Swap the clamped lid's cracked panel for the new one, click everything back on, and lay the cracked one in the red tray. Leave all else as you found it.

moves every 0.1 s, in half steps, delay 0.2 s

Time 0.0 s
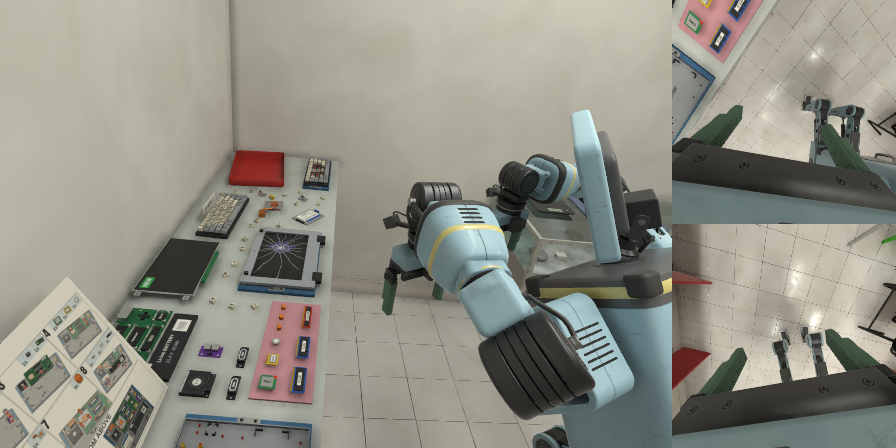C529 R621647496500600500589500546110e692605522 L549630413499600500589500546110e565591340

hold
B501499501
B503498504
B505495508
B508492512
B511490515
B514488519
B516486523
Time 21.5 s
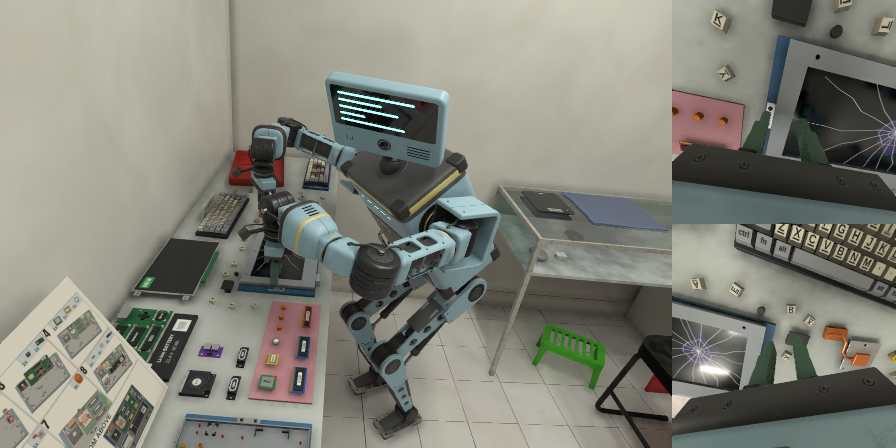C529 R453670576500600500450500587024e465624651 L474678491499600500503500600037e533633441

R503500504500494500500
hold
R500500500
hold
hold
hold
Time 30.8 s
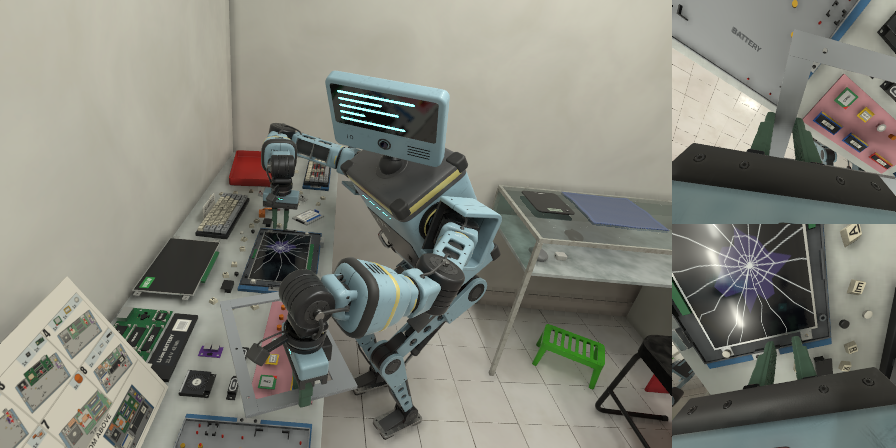C529 R473678563499600500400499504023e459626637 L498660382500600500464500593026e559625424

R564510500
R537516499
R514522499
R503518499
hold
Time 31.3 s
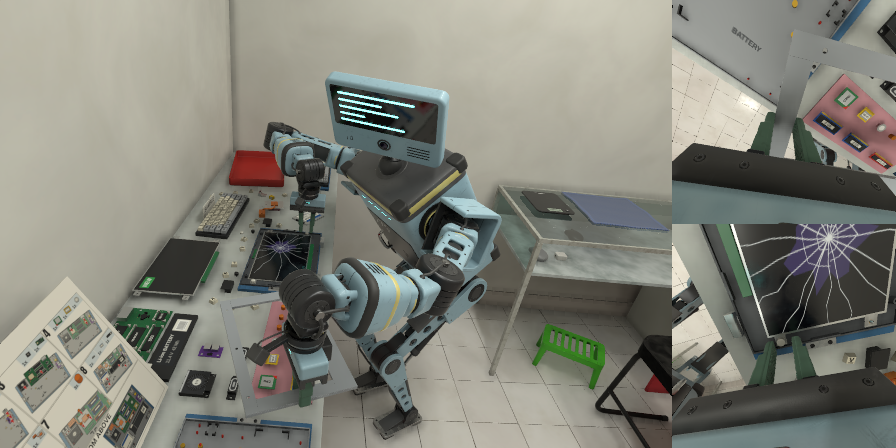C529 R490680563499600500400499504023e457624632 L498659382500600500464500593026e559625424

hold
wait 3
R500504500500500500477
hold
hold
hold
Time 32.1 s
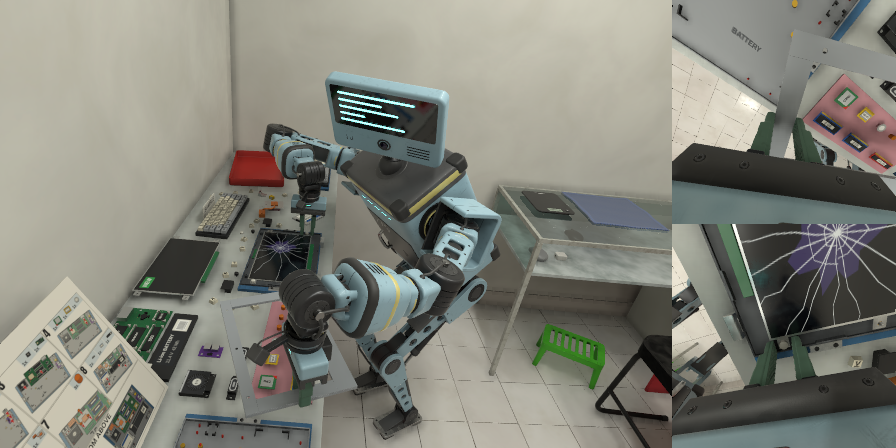C529 R491682562500600500400500504015e457625631 L498659382500600500464500593026e559625424

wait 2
R499492502
R497472501
R482456495
R460464485
R435480474
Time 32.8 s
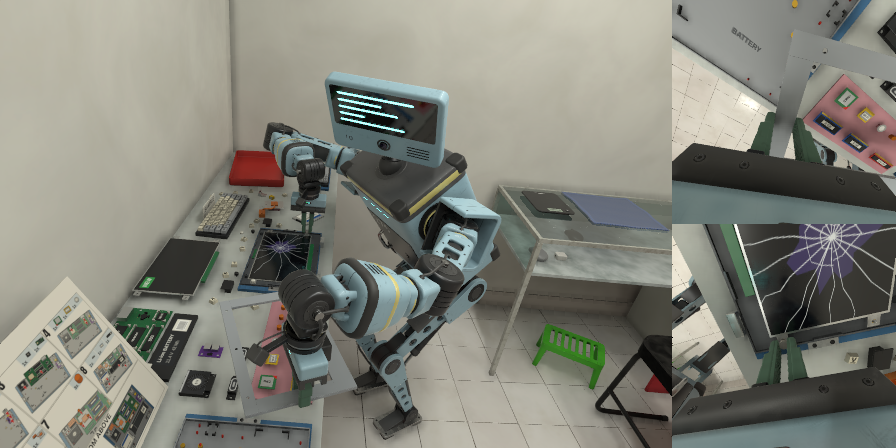C529 R490678562500600500400500504010e457624632 L498660381500600500464500593026e559625424

R416492466e499500490
R406498463e497502485
R402500463e495504479
R402502463e493510476
R403500461e492506468
